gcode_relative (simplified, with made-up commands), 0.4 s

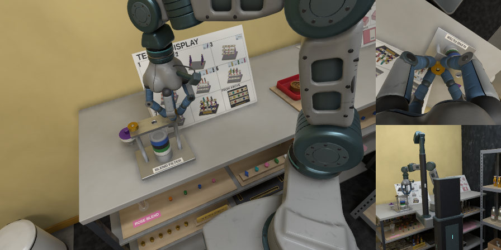R 419 200 182, 1 0 -100, 11 99 1, 22, tips 0 -21 157, 19 0 157, 0 21 157, -22 0 157. Base. Camera -35 208 553, 72 -7 -69, -20 -97 -11

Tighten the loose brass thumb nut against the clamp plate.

G91 G1 X0.0 Y0.2 Z-0.1 A-0.2 B-0.1 C-47.7 S7.5
M100 (index) -0.5 1.0 -0.2
M100 (ring) -0.4 1.0 0.6
